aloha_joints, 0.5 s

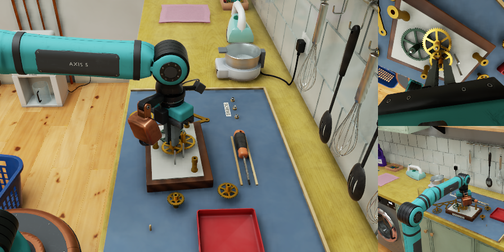R joints -2 -2 98 0 84 137, 640 24 89, 0 0 -100, 71 -71 0, 12. Camera 654 -714 694, 3 79 -61, 100 -4 1
[-0.042, -0.031, 1.704, -0.003, 1.467, 2.397, 0.11]

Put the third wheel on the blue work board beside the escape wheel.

[-0.041, -0.029, 1.621, -0.003, 1.549, 2.396, 0.09]
